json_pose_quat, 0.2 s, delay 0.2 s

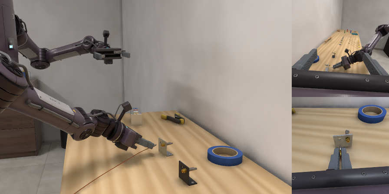R 568 -162 42, 84 21 -49, 24 -97 -1, 5. L 494 115 335, 17 -98 -7, -99 -17 -2, 110. Camera 355 -1005 373, 23 95 -19, 97 -24 -1
{"right": {"position": [0.568, -0.162, 0.042], "rotation": [0.064, -0.858, -0.103, -0.499], "gripper": 0.005}, "left": {"position": [0.494, 0.115, 0.335], "rotation": [0.435, 0.554, -0.478, 0.525], "gripper": 0.110}}

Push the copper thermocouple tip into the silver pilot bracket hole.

{"right": {"position": [0.572, -0.160, 0.042], "rotation": [0.061, -0.857, -0.102, -0.502], "gripper": 0.000}, "left": {"position": [0.493, 0.115, 0.335], "rotation": [0.434, 0.554, -0.478, 0.525]}}
